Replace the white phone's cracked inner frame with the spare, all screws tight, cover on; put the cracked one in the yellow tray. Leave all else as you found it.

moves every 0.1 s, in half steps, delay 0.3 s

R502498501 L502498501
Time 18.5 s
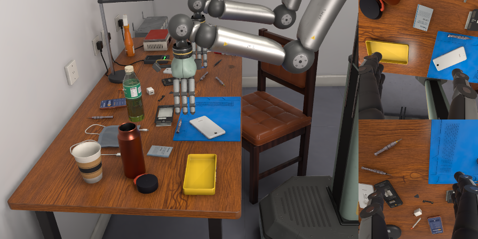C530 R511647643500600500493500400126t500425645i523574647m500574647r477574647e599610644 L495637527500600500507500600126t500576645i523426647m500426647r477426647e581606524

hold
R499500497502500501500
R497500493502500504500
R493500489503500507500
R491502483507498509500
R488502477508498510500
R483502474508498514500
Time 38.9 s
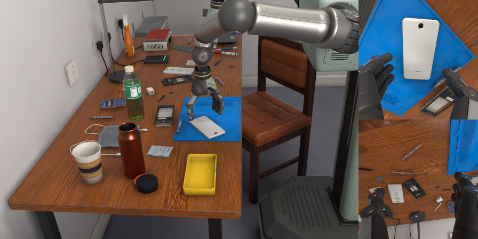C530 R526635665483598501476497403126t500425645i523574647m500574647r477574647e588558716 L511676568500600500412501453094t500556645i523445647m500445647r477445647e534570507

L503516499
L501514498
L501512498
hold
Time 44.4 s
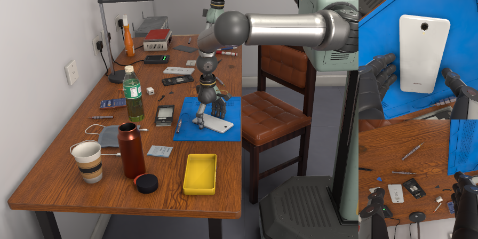C530 R526635665483599501476497403126t500425645i523574647m500574647r477574647e588558716 L516683574502600502436503423088t500555645i523450647m500450647r477450647e532576509

hold
hold
hold
hold
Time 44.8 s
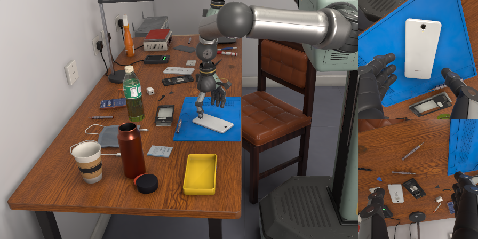C530 R526635665483598501476497403126t500425645i523574647m500574647r477574647e588558716 L516672574502600502436503423087t500554645i523450647m500449647r477450647e534570508

hold
L502498497
hold
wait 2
B502500495
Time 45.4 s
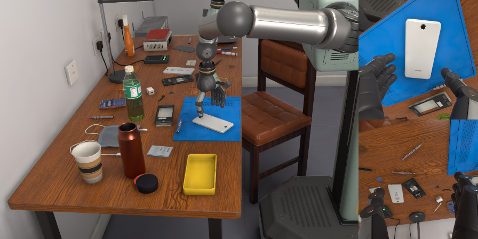C530 R526635665483599501476497403126t500425645i523574647m500574647r477574647e588558716 L516672574502600502436503423086t500553645i523450647m500449647r477450647e534570508

B507501482
B514501465
B521501450
B525501440
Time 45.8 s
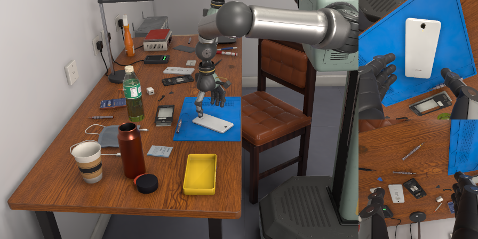C530 R527635667483598502474497404126t500425645i523574647m500574647r477574647e590558717 L515672577502600502434503425086t500553645i523450647m500449647r477450647e531570510

B525502438
B523502443
B518501455
B512500470
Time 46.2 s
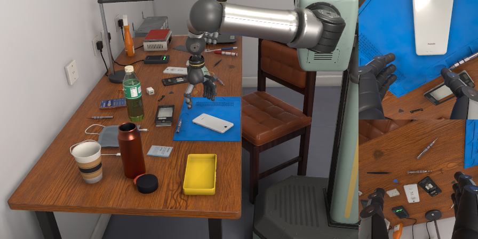C530 R533636688484599505456497410126t500425645i523574647m500574647r477574647e603558724 L504672601502600501421503439086t500553645i523450647m500449647r477450647e510570530

hold
B500500498
B500500499
B502501496
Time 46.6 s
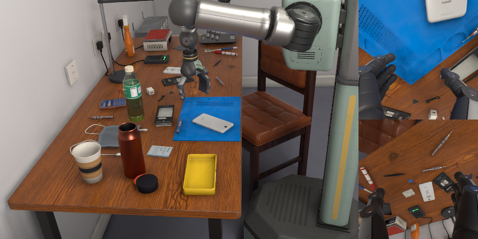C530 R537636696484599506449497414126t500425645i523574647m500574647r477574647e612558727 L501672612502600501417503445086t500553645i523450647m500449647r477450647e500570542

B503501494
B503500492
B504500491
B504500490
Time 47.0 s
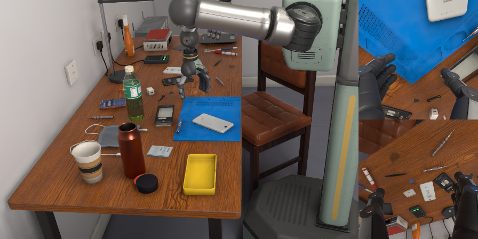C530 R537635696484598506449497414126t500425645i523574647m500574647r477574647e612558727 L501672612502600502416503446086t500553645i523450647m500449647r477450647e499570543

B505501488
B505501487
B506501486
B506500485
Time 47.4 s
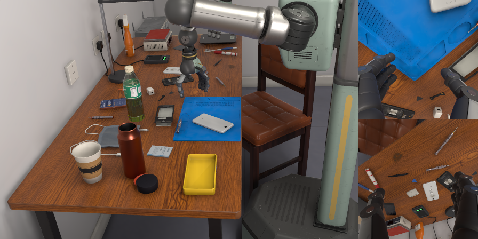C530 R539635699484598507446497416126t500425645i523574647m500574647r477574647e615558727 L500672617502600501414503448086t500553645i523450647m500449647r477450647e496570548

B507500484
B507501483
B507501483
B506501483
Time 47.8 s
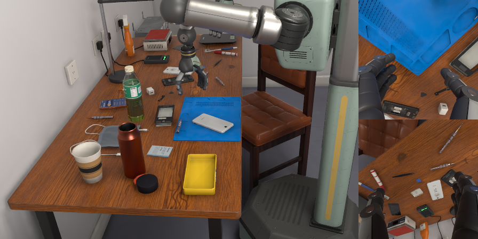C530 R542635703484599507442497419126t500425645i523574647m500574647r477574647e619558728 L499672623502600501412503452086t500553645i523450647m500449647r477450647e492570554

B507500482
B507500482
B507501483
B507501483
